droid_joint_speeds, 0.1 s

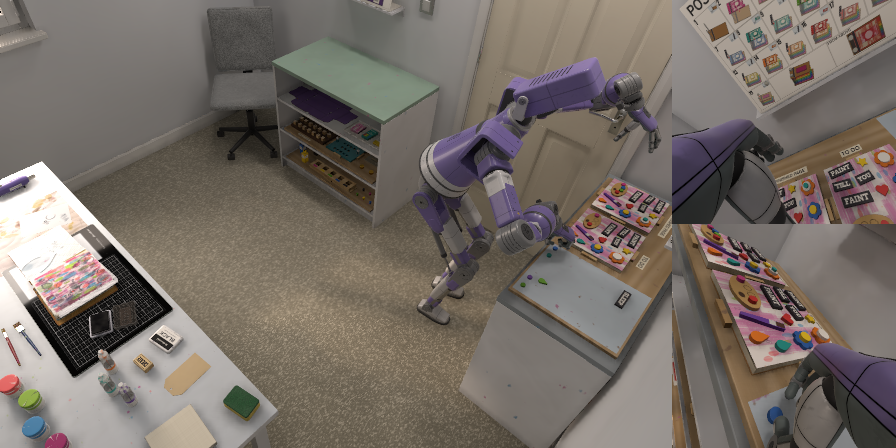R joints 95 55 -104 134 20 -61 73, 390 -97 35, 0 0 -100, 90 44 0, 12, tips 18 27 107, 17 66 108, 6 43 74, -10 40 66. L joints 117 44 -46 118 71 -114 60, 477 162 399, 0 0 -100, -100 0 0, 96, tips 15 12 123, 21 -106 124, 4 -106 125, -13 -107 122. Torso joints 397. Base. Camera 321 -1618 1440, -37 59 -72, 84 54 1

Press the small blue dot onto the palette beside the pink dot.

[-0.01, -0.01, 0.00, -0.01, -0.01, 0.01, 0.00, 0.87, 0.000, 0.000, 0.000, 0.000, 0.000, 0.000, 0.000, 0.000, 0.000, 0.000, 0.000, 0.000, 0.00, 0.00, 0.00, 0.00, 0.00, 0.00, 0.00, 0.00, 0.000, 0.000, 0.000, 0.000, 0.000, 0.000, 0.000, 0.000, 0.000, 0.000, 0.000, 0.000, 0.000, 0.000, 0.000, 0.00]
